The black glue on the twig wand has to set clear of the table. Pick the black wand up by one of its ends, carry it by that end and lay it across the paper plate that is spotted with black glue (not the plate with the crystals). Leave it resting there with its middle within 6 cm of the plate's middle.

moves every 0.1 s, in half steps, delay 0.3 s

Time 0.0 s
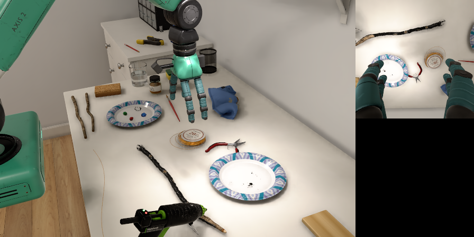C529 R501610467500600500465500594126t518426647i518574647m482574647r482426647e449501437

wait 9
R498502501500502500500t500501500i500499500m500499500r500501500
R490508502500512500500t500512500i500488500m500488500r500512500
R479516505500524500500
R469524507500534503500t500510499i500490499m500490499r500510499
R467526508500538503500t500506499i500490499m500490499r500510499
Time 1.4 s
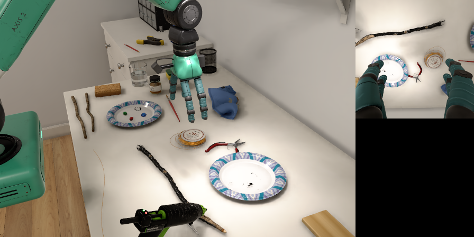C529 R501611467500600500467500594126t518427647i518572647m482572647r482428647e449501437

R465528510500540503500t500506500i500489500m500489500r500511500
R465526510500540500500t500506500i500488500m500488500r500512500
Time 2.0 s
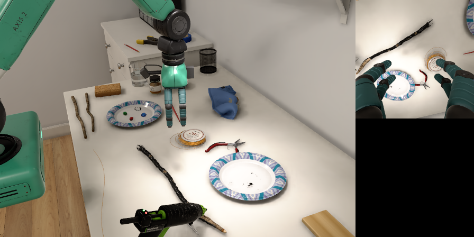C529 R491618470499600500505500600088t518445646i518549647m482549647r482451647e447502441

R465526510501540502500t500509495i500489491m500489491r500511491
R465528510500540503500t500509491i500495496m500495496r500505496
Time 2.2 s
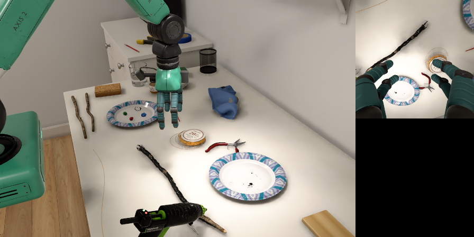C529 R488621470498600500515500599078t518448646i518543644m482543644r482457644e447502441

R465528510500538503500t500511488i500497499m500497499r500503499
R467530508501538502500t500511489i500496499m500496499r500504499
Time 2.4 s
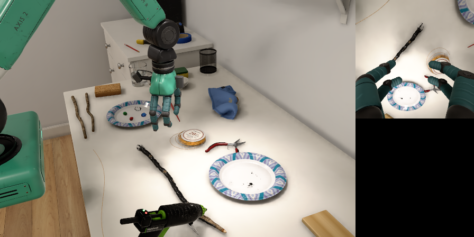C529 R484624471498600501533500594060t518456645i518532633m482532633r482468633e447502443

R467530508503540500500t500509494
R467530508501540502500t500506498i500499500m500499500r500501500
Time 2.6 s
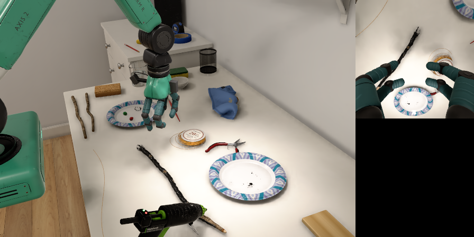C529 R481626472497600501543500590052t518461641i518529631m482529631r482471631e447503444

R465532510501538502500t500500503i500492497m500492497r500508497
R466532507501536502500t500495501i500499500m500499500r500501500
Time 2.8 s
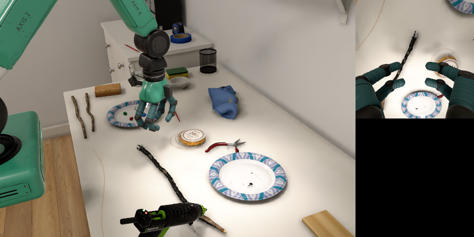C529 R477629473497600502555500583043t518468633i518528631m482528631r482472631e447504446

R473526507501530502500t500502499
R481520504500524500500
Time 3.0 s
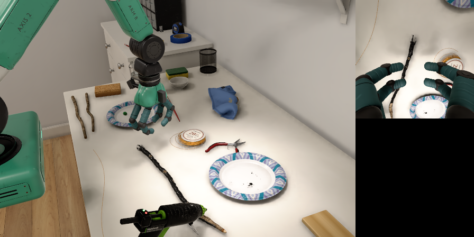C529 R473633474497600503570500572036t518473631i518526630m482526630r482474630e446505449

R490512502500514500500i500502501m500502501r500498501
hold
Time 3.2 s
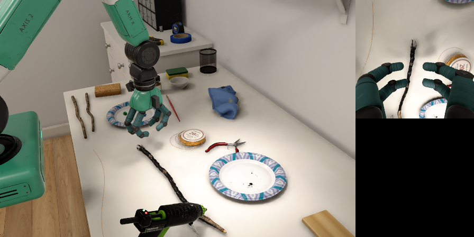C529 R470636475497600503576500565035t518471633i518522629m482522629r482478629e446506450

hold
R500500500
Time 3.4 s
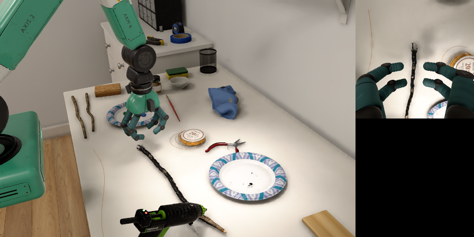C529 R468639475497600504583500556034t518474631i518524630m482524630r482476630e446507452

R500504500i500499500m500499500r500501500
R500532500t500504498i500495498m500495498r500505498
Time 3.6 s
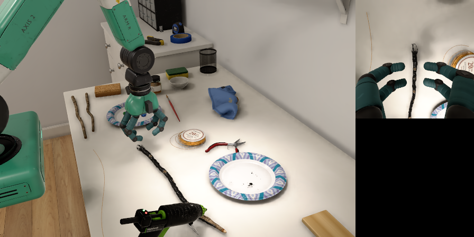C529 R467639475497600504583500556034t518475631i518525631m482525631r482475631e446507452

R500562500t500504500i500496500m500496500r500504500
R501576502t500503499i500495498m500495498r500505498
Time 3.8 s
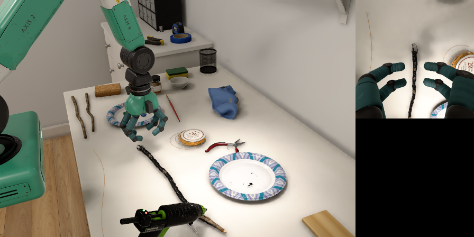C529 R467639475497600504583500556034t518475631i518525631m482525631r482475631e446507452

R500570500t500502501i500497501m500497501r500503501
R500552500t500503501
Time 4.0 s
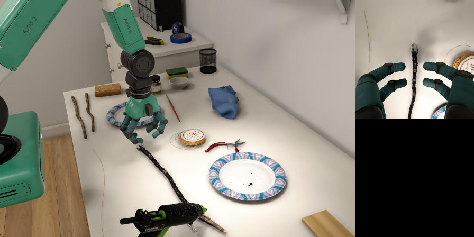C529 R467645475497600504583500556028t518478630i518522630m482522630r482478630e449512455

R502536499t500500499i500498500m500498500r500502500
R503518500t500505497i500491496m500491496r500509496
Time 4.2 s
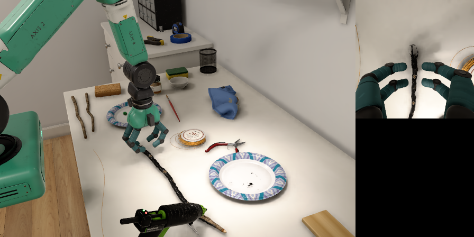C529 R468651476497600504583501556025t518479630i518520629m482520629r482480629e451515456

Rt500501499i500497499m500497499r500503499
R500500500t500505499i500494498m500494498r500506498
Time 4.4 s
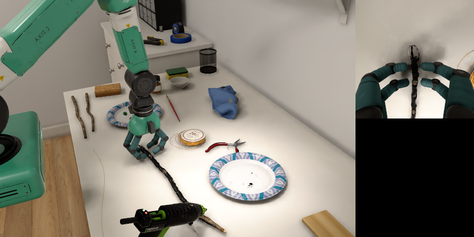C529 R468657475497600504583500556022t518480631i518519630m482519630r482481630e454521459

Rt500503502i500498503m500498503r500502503
hold
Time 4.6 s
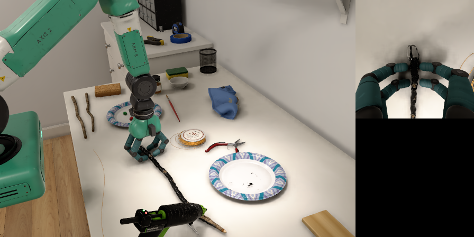C529 R468658475497600504583500556015t518483629i518514628m482514628r482486628e455522460

Rt500503501i500503502m500502502r500497502
Rt500502498i500496497m500496497r500505497
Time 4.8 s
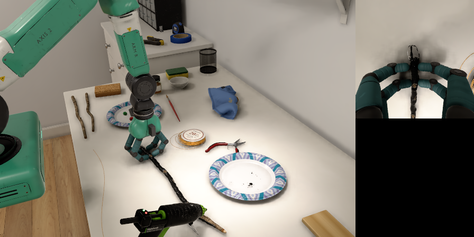C529 R468658475497600504583500556012t518485629i518513629m482513629r482487629e455522460

Rt500506496i500489493m500489493r500511493
Rt500508495i500483490m500484490r500515491
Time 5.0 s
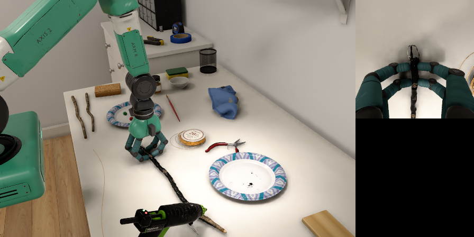C529 R468657475497600504583500556012t518486631i518513631m482513631r482487631e455522459

Ri500486492m500486492
Rr500513493
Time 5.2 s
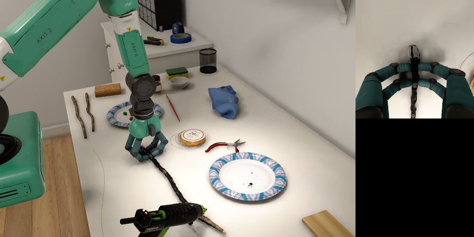C529 R468658475497600504583500556009t518487629i518512629m482512629r482488629e455522460

hold
hold
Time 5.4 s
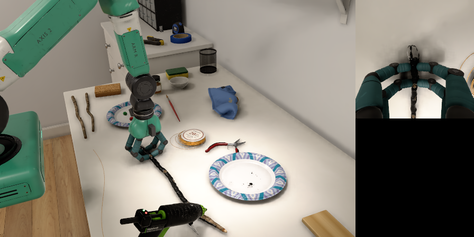C529 R468658475497600504583500556008t518487629i518511629m482511629r482489629e455522460

R503492500
R507482500500496500500
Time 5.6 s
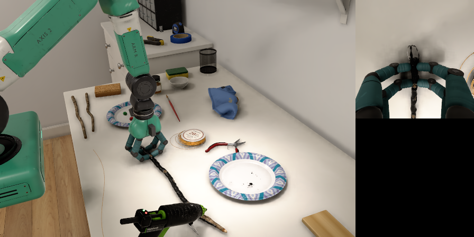C529 R468658475497600504583500556008t518487629i518511629m482511629r482489629e455522459

R522472500500492500500
R534468500500488500500
R534462500500488500500
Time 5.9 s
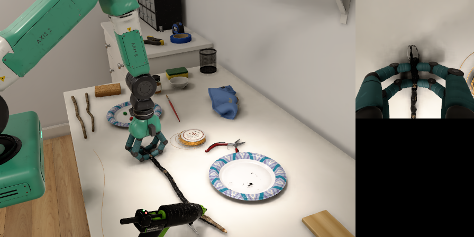C529 R468657475497600504583500556008t518487629i518511629m482511629r482489629e455522459

R526460499500490500500
R512474499
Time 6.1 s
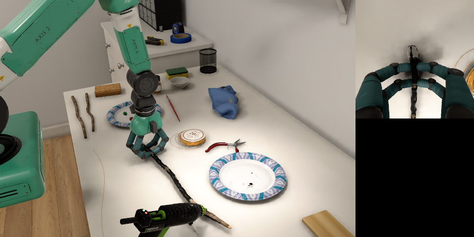C529 R471653475497600504581500559008t518487629i518511629m482511629r482489629e455519456

R506490501m500486491r500512494
hold
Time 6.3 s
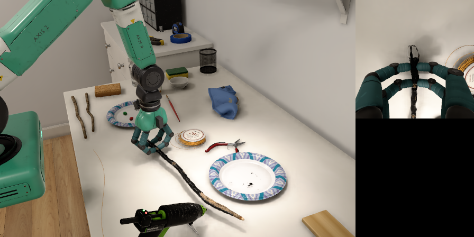C529 R474649476496600504578500562008t518487629i518511629m482511629r482489629e454516454

R500500500499498498500
hold
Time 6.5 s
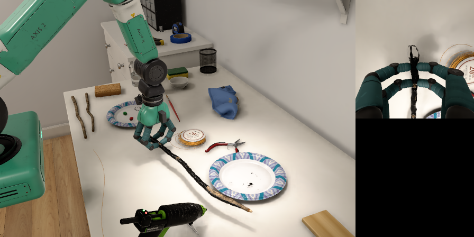C529 R475647475496600504577500564008t518487629i518511629m482511629r482489629e454515454

R500500500500500500500
hold
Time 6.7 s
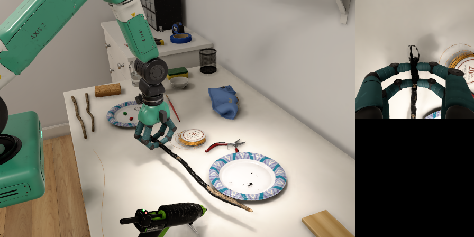C529 R475647476496600504577500564008t518487629i518511629m482511629r482489629e454515454

hold
R516500491500490500500
